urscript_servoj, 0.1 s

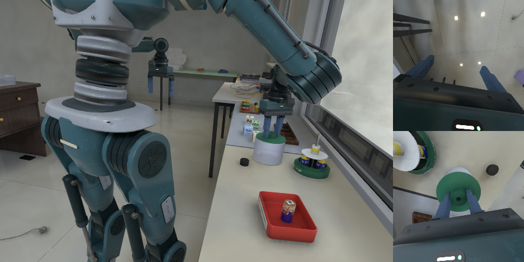R joints 23 45 -35 93 50 -89 -25, 428 -323 100, -1 0 -100, -78 63 0, 36. L joints 46 40 -57 95 58 -94 44, 464 218 168, 0 0 -100, 0 100 0, 110. Torso joints 493. Base. Camera -394 -492 369, 82 48 -33, 52 -85 6
servoj([0.3972, 0.7907, -0.6035, 1.6277, 0.8649, -1.5592, -0.4403]) # right
rq_move(170) # right
servoj([0.8108, 0.6998, -0.9927, 1.6626, 1.0205, -1.6440, 0.7743]) # left
rq_move(0) # left
set_torso([0.493])
set_base([0.000, 0.000, 0.0000])

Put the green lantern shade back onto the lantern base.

servoj([0.4249, 0.8207, -0.5784, 1.6976, 0.9044, -1.6337, -0.4132]) # right
rq_move(184) # right
